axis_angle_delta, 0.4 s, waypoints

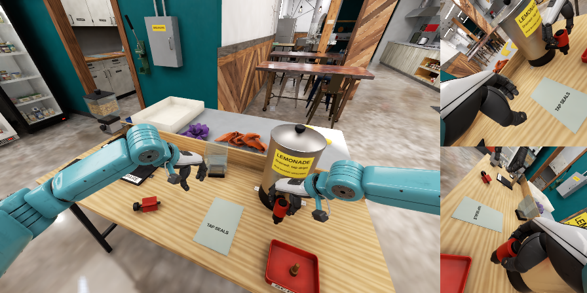R 507 -101 941, -1 0 -100, 62 78 0, 35, tips 14 22 124, 24 71 125, 6 72 125. L 488 182 1009, 0 1 -100, -90 43 0, 40, tips 15 -19 124, 24 -74 125, 7 -74 125. Base. Camera 144 19 1409, 80 18 -58, 22 -98 0

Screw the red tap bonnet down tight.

right position: 0.1 0.1 0.0; rotation: 0.00 0.00 -1.00 37.9; gripper: 2.0; thumb: 0.3 1.9 -0.4; index: -0.1 -0.8 -0.2; middle: 0.0 -1.0 -0.3
left position: 0.0 0.0 0.1; gripper: 4.0; thumb: 0.0 0.0 0.0; index: 0.0 0.0 0.0; middle: 0.0 -0.1 0.0
base: 0.0 0.0 0.0
